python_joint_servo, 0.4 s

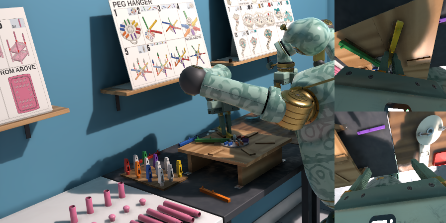R joints 152 38 -101 135 154 -95 119, 358 -126 189, 1 -1 -100, 0 -100 1, 110. L joints 134 34 -107 113 150 -107 77, 457 148 120, -17 10 -98, -50 -86 0, 11. Torso joints 145. Base. Camera -496 1411 610, 69 -69 -24, -72 -69 -9
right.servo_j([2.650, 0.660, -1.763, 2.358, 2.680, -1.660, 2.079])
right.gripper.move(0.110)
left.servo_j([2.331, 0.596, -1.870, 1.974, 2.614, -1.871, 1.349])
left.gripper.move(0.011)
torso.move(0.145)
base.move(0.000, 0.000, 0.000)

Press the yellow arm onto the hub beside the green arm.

right.servo_j([2.647, 0.657, -1.764, 2.353, 2.680, -1.661, 2.077])
left.servo_j([2.287, 0.617, -1.874, 2.000, 2.552, -1.837, 1.342])
left.gripper.move(0.000)
